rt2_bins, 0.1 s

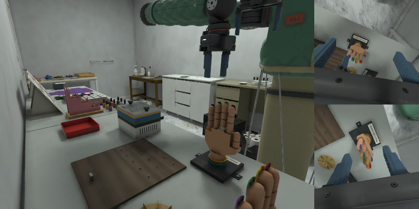R 602 -201 1115, 1 0 -100, -92 40 -1, 60. L 440 -134 1261, 0 0 -100, 0 100 0, 110. Base. Camera 1161 31 1167, -72 -64 -27, -66 75 -2

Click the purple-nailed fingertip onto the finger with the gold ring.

0 125 127 133 128 129 125 117 128 128 128 128 128 128 0 128 128 128
